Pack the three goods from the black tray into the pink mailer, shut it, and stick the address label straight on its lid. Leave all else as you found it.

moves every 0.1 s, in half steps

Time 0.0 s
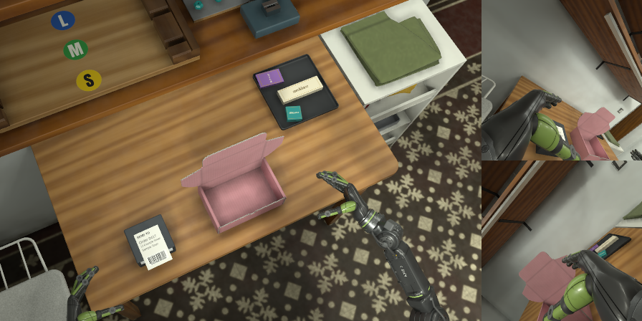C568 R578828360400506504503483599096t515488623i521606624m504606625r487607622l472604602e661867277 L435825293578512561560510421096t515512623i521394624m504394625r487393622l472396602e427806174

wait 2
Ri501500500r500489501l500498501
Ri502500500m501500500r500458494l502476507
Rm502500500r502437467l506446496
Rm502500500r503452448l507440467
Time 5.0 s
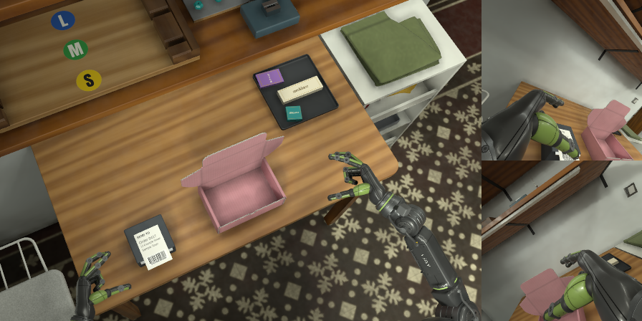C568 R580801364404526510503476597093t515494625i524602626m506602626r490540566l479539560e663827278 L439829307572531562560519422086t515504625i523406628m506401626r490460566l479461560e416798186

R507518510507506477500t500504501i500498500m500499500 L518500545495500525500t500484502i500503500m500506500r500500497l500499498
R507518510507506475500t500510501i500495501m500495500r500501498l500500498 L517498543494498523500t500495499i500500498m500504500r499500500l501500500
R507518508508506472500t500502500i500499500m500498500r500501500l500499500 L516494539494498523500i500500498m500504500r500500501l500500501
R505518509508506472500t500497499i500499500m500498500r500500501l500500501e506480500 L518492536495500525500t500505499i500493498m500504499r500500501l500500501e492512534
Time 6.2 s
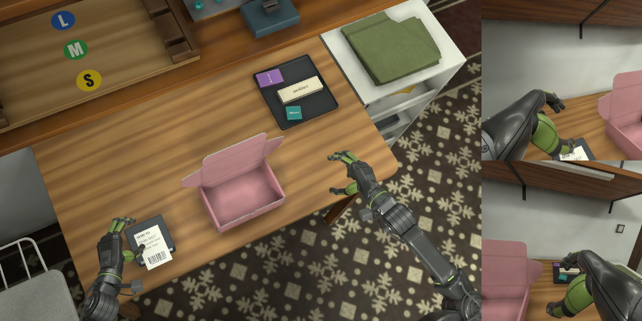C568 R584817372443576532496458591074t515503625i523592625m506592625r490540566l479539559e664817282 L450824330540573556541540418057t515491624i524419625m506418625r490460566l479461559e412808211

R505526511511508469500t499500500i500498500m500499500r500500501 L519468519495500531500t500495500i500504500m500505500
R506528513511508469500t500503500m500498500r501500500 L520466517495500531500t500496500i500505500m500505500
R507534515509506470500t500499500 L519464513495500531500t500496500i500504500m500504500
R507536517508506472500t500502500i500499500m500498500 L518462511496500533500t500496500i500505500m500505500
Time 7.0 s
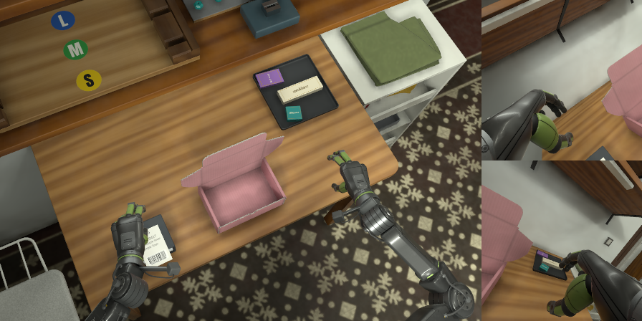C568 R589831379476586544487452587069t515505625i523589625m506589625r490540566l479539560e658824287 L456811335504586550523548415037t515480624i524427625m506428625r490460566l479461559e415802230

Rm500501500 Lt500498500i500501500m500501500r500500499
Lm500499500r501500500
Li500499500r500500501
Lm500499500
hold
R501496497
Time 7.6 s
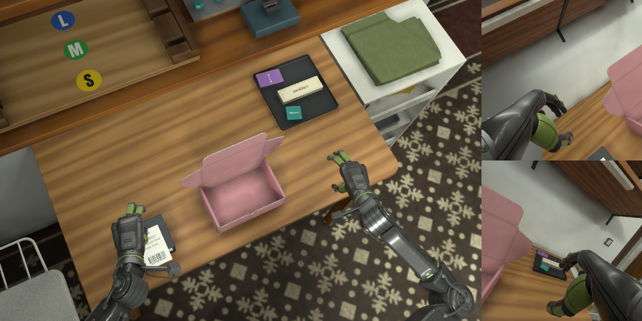C568 R589831379476586544487452587070t515505625i523589625m506589625r490540566l479539560e658824287 L456810335504586551523548416036t515479624i524428625m506427625r490460566l479461559e415802230

hold
hold
hold
B500499501
B501494506
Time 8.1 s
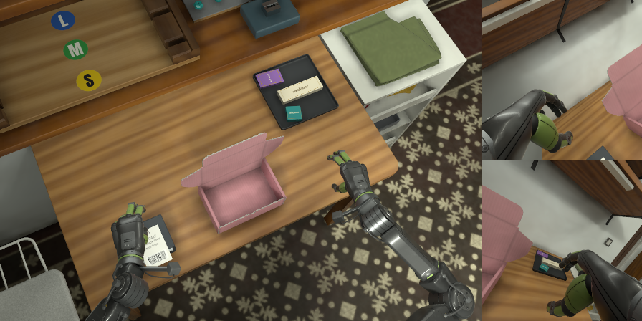C568 R589830379476586544487452587070t515505625i523589625m506589625r490540566l479539560e658824287 L455811335504586551523548416036t515479624i524428625m506427625r490460566l479461559e415802230

B504486514
B506477523
B508468530
B510461537
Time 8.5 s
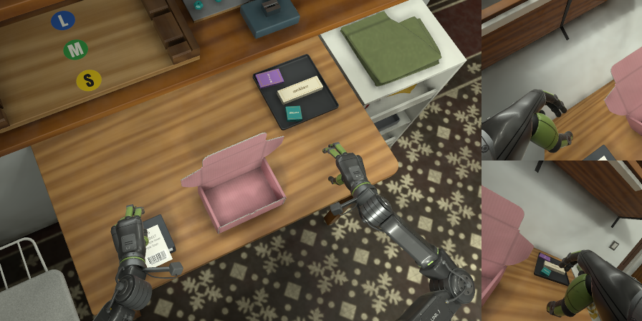C568 R586830386473586543481452586070t515505625i523589625m506589625r490540566l479539560e662824299 L456811334501586551529548417036t515479624i524428625m506427625r490460566l479461559e422802227

B512455544
B513450550
L499498498 B515445555
B517441558
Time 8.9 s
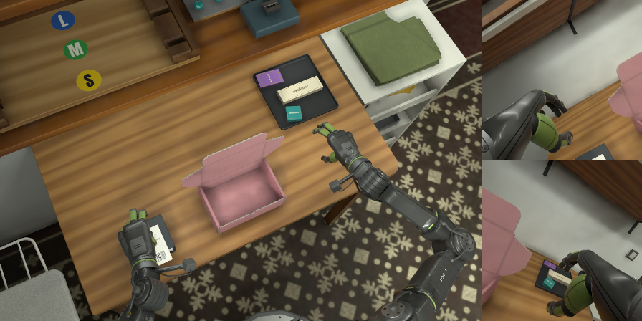C568 R579830403467586538469452582070t515505625i523589625m506589625r490540566l479539560e667824328 L458810332494586550540548422036t515479624i524428625m506427625r490460566l479461559e441802221

B518439561
B518438562
B517437562
B517438562
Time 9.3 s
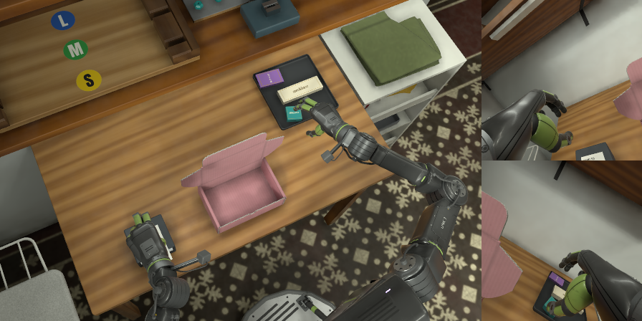C568 R567830423460586531454452575070t515505625i523589625m506589625r490540566l479539560e667824365 L462810330484586548554548431036t515479624i524428625m506427625r490460566l479461559e465802218

B517440560
B516443556
B515447552
B513453547
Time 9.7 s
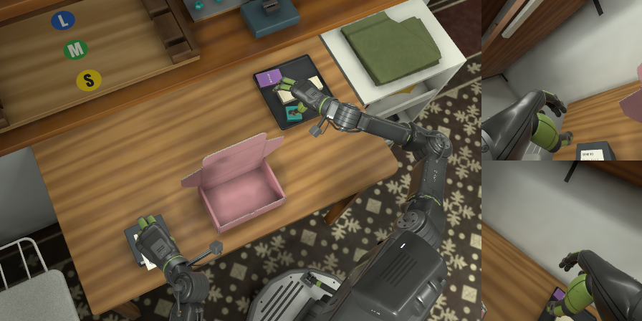C568 R553831439455586524442452566070t515505625i523589625m506589625r490540566l479539560e660824399 L465810329476586545565548442036t515479624i524428625m506427625r490460566l479461559e487802219

B511459541
B509466534
B507473527
B504481518
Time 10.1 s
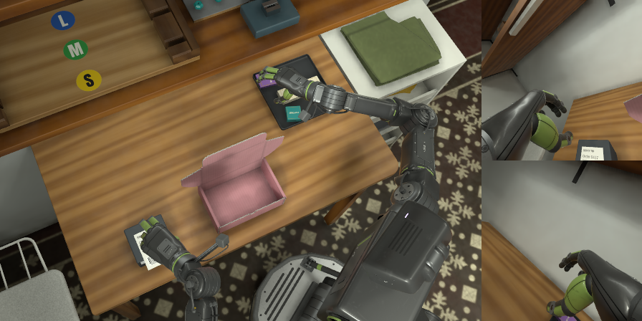C568 R542831447453586519435452559070t515505625i523589625m506589625r490540566l479539560e653824419 L466810329471586542571548449036t515479624i524428625m506427625r490460566l479461559e501802221

B502490510
hold
hold
hold
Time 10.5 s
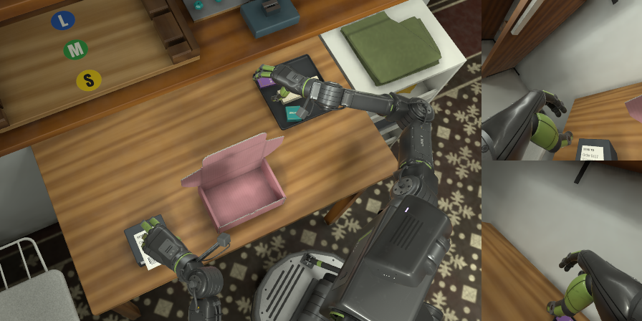C568 R540830447453586518434452558070t515505625i523589625m506589625r490540566l479539560e652824423 L466810328471586541572548450036t515479624i524428625m506427625r490460566l479461559e503802221

hold
hold
R529516520491504499500 L502498499
R559532540482506497500i500501500
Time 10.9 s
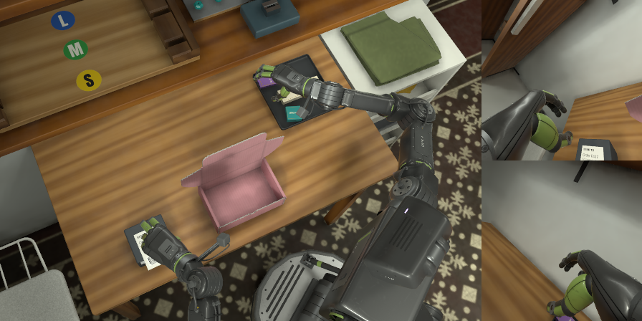C568 R542832449454587517435454560070t515505625i523589625m506589625r490540566l479539560e655822422 L466811328471586541572548450036t515479624i524428625m506427625r490460566l479461559e503802222

R577542552476508497500
R582546556472510496500
R583546558467512494500
R580546557466514492500
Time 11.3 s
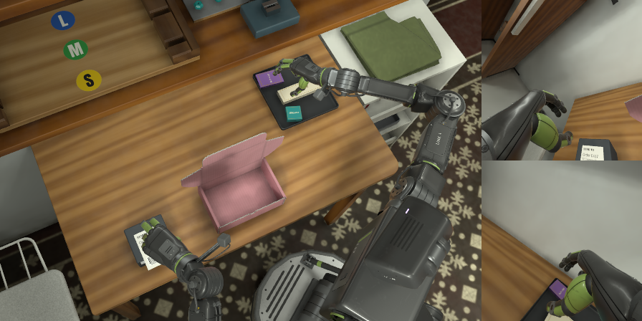C568 R559842461457590501438470573070t515504625i523590625m506589625r490540566l479539560e668805420 L467810328471586541572548450036t515479624i524428625m506427625r490460566l479461559e503802222

R580546557469512493500
R580548555474510496500
R572552549480508498500
R558560539485506498500
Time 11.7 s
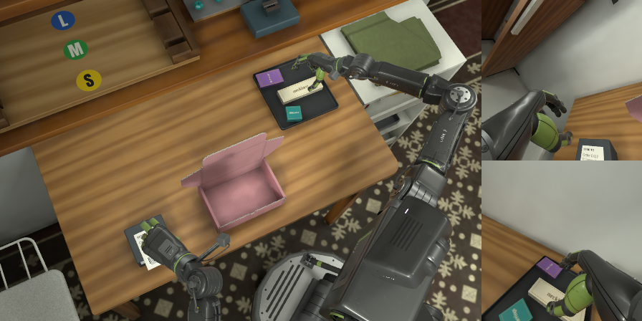C568 R576854472459590486444487582070t515504625i523590625m506589625r490540566l479539560e671795418 L467811328471586541572548450036t515479624i524428625m506427625r490460566l479461559e503802222

R532564522491504499500
R510560505
R501536497
R501508496499500498500
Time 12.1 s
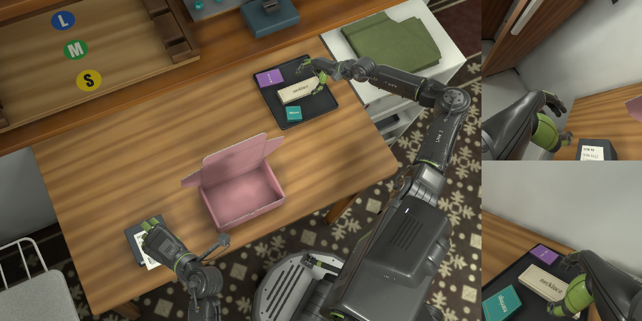C568 R580866476459590483445491583070t515504625i523590625m506589625r490540566l479539560e670802419 L467811328471586541572548450036t515479624i524428625m506427625r490460566l479461559e503802222

R501496496
hold
R499500496t500498500
R491512497t500503500i500498500m500497500r500500499l500500499
